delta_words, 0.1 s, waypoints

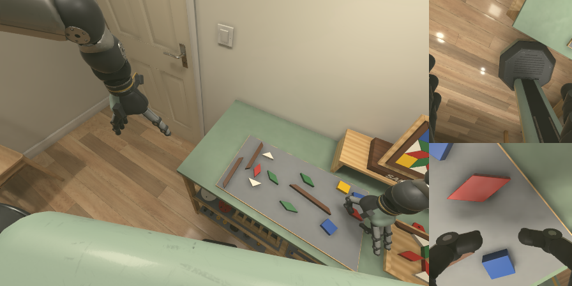R 509 674 139, 1 100 -4, 32 -4 -95, 34, tips 0 -27 129, 23 102 129, 0 25 131, -23 103 129. L -219 410 344, 0 100 0, 99 0 -17, 126, tips 0 76 145, 23 -74 147, 0 -74 147, -23 -74 147. Base. Camera 732, 0 82 58, 100 0 0

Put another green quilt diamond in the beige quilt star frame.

R left 83 away 59 ccw 23 tipleft 1 close 1t500500500i500500500m500500500r500500500 L right 0 tipaway 0 B500500500
